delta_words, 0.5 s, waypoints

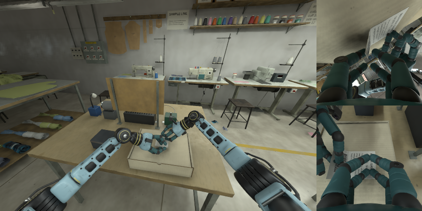R 40 472 481, -73 68 11, 15 -1 99, 0, tips 18 -5 131, 19 8 130, -19 7 130, -19 -6 130. L 21 462 397, 82 54 19, 16 -54 82, 6, tips 19 13 130, 19 -10 130, -19 -11 131, -19 10 131. Base. Camera 582, 0 48 88, 100 0 0

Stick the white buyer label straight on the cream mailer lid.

R down 3 tipaway 0t500503499i500496499m500497499r500503499 L near 1 ccw 4 open 14t500502501i500489501m500496500r500505500 B500500500
